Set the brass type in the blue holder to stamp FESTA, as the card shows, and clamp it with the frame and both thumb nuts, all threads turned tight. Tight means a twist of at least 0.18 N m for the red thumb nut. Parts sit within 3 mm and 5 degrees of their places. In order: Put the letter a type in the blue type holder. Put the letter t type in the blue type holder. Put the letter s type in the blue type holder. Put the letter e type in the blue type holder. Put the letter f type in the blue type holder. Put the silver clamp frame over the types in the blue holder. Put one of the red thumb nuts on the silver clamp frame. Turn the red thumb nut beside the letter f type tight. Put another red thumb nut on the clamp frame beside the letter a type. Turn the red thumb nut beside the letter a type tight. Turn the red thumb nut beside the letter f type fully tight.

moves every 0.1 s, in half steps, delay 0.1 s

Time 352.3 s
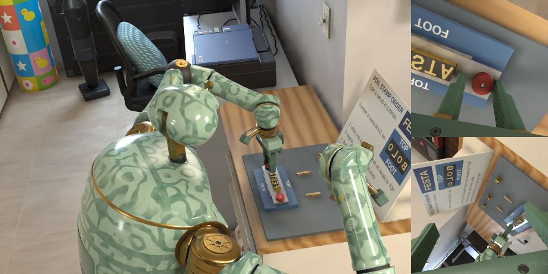C533 R568695501530567569445571455110e555710413 L525762606501600501473499596033e460686632

L500498500499432501500
L500498500499400501500
L499500501500390500500
L497500500500390500500
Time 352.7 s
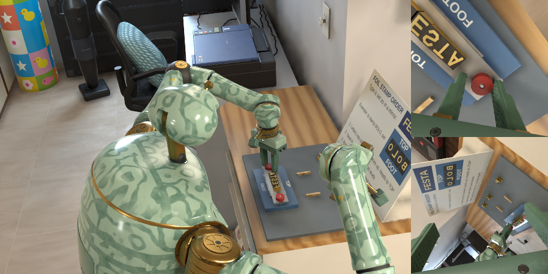C533 R568695501530567569445571455110e555710413 L525762606501600501428500569033e460688633

L500498500500390500500
L499500499499390501500
L500500500497390500500e499506501
L497498500499390499500
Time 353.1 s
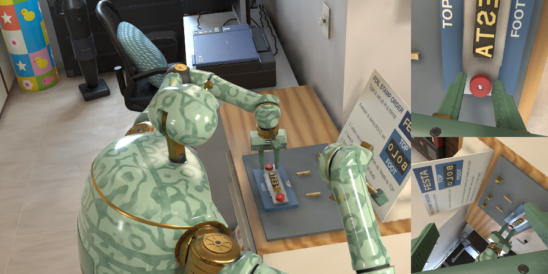C533 R568695501530567569445571455110e555710413 L525763606500600501400500494033e460691633

L497498500500390500500
L499498499499390501500
L500498500500390500500
L499500501500414500500
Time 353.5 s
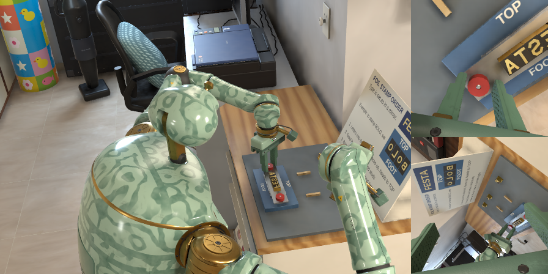C533 R568695501530567569445571455110e556710413 L525762606501600501436501423033e459693634

L500500500500458500500
hold
hold
L497500500500502500467
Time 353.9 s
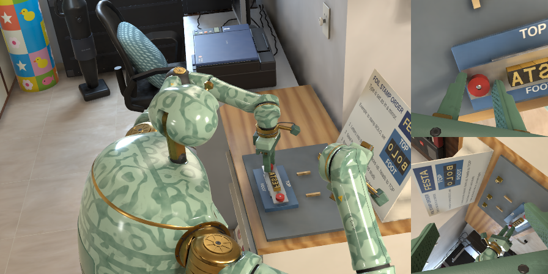C533 R568695501530567569445571455110e556710413 L526762606501600501461501408033e459694634

hold
L499498499
hold
L499498499500524500500
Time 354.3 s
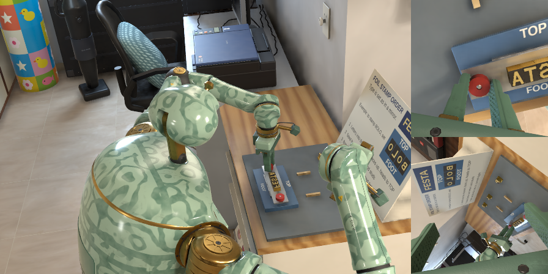C533 R568695501530567569445571455110e556710413 L525762606501600501461501408025e459694634

L499498499500566500500
L499498499500598500500
L499498499500608500500e503484497
L499498499501608499500
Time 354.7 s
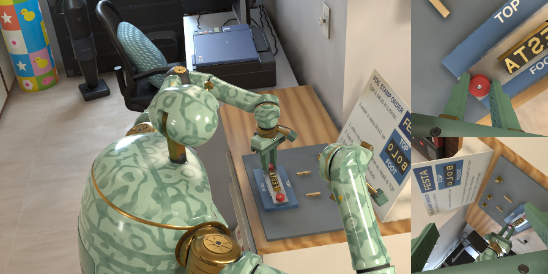C533 R568695501530567569445571455110e556710413 L525762606500600501420501440025e459693634

L500498500501608499500
L500498500501610499500
L501498499501610499500
L501498499500610497500
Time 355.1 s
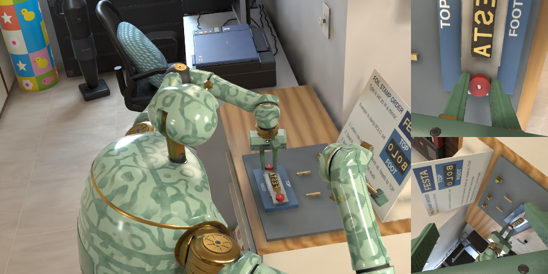C533 R568695501530567569445571455110e555710413 L525763606500600501401500515025e459690633

L501498499500610497500e503486497
L503498500500586497500
L504498499500544497500
hold
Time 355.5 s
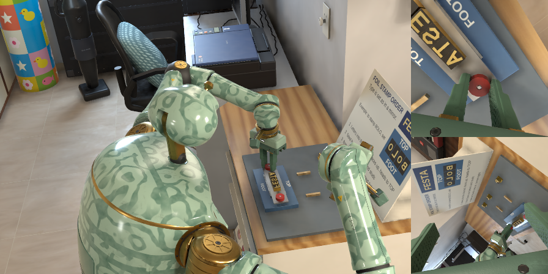C533 R568695501530567569445571455110e556710413 L525763606500600501432499573026e460688633

hold
hold
L504498499500526497500
L504498499500548497500
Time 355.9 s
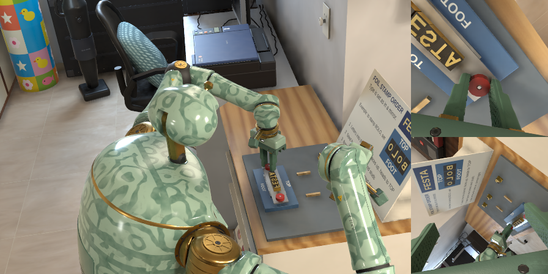C533 R568695501530566569445571455110e556710413 L525763606500600501435499576026e460688633

L504498499500536497500
L504498499500514497500
hold
hold
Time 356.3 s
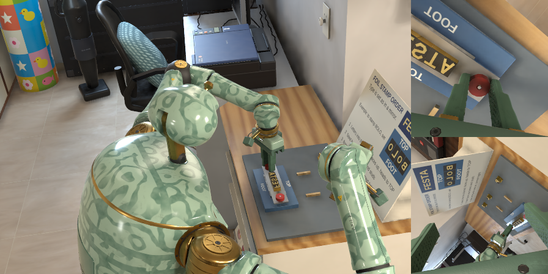C533 R568695501530567569445571455110e556710413 L525763606500600501452499588026e460687633

L506498497500502497510
L506498497500502497509
L501500499
hold
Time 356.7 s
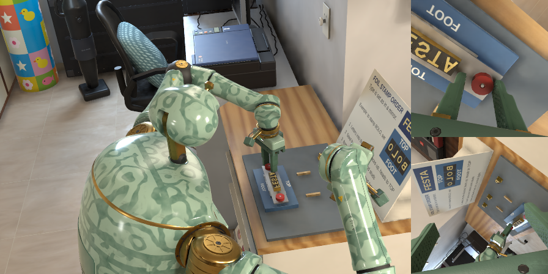C533 R568696501530567569445570455110e556710413 L526762606500600501453499588035e461687633

L497482500
L500452500
L503436500499488493500
L507438504496466482500
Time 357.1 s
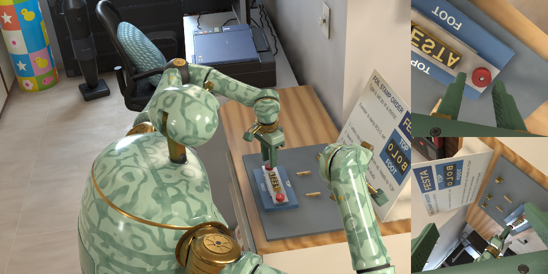C533 R568695501530567569445571455110e556710413 L526756606502600501452500588035e459686633

L508450509492450472507
L513458510489444469500
L513462510485442467512
L514464512482442467500
